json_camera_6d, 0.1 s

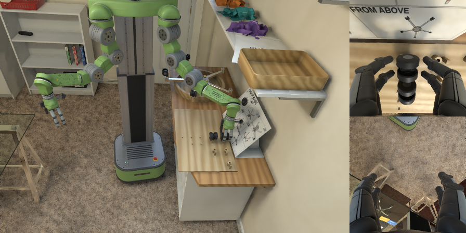R -705 5 1456, -7 75 65, 68 51 -52, 126, tips 18 -74 147, 18 74 147, -18 74 147, -18 -74 147. L 329 124 1616, -7 75 65, 4 66 -75, 62, tips 19 39 147, 18 -39 146, -18 -39 147, -18 39 147. Base. Camera 1978, 7 -75 -65
{"right": {"position": [-0.705, 0.005, 1.456], "rotation": [0.727, -0.410, 0.551, 0.683, 0.514, -0.519], "gripper": 0.126, "thumb": [0.018, -0.074, 0.147], "index": [0.018, 0.074, 0.147], "middle": [-0.018, 0.074, 0.147], "ring": [-0.018, -0.074, 0.147]}, "left": {"position": [0.329, 0.124, 1.616], "rotation": [0.997, 0.025, 0.078, 0.043, 0.656, -0.753], "gripper": 0.062, "thumb": [0.019, 0.039, 0.147], "index": [0.018, -0.039, 0.146], "middle": [-0.018, -0.039, 0.147], "ring": [-0.018, 0.039, 0.147]}, "base": [0.000, 0.000, 0.000]}

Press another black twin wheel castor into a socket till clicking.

{"right": {"position": [-0.705, 0.005, 1.456], "rotation": [0.727, -0.410, 0.551, 0.683, 0.514, -0.519], "gripper": 0.126, "thumb": [0.018, -0.074, 0.147], "index": [0.018, 0.074, 0.147], "middle": [-0.018, 0.074, 0.147], "ring": [-0.018, -0.074, 0.147]}, "left": {"position": [0.329, 0.124, 1.616], "rotation": [0.997, 0.025, 0.078, 0.043, 0.656, -0.754], "gripper": 0.055, "thumb": [0.019, 0.033, 0.147], "index": [0.018, -0.033, 0.146], "middle": [-0.018, -0.033, 0.147], "ring": [-0.018, 0.033, 0.146]}, "base": [0.000, 0.000, -0.001]}
